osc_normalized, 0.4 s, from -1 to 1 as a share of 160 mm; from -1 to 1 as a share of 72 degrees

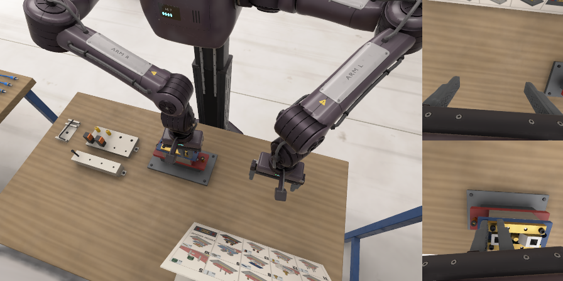R 405 84 150, 0 -1 -100, 15 -99 1, 15. L 423 361 172, 0 0 -100, 1 -100 0, 110. Base. Camera 709 287 857, -46 -18 -87, -31 95 -3

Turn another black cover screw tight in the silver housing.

[-0.013, 0.028, 0.000, 0.003, 0.001, 0.564, 1.00, 0.000, 0.000, 0.000, 0.000, 0.000, 0.000, -1.00, 0.000, 0.000, 0.000]
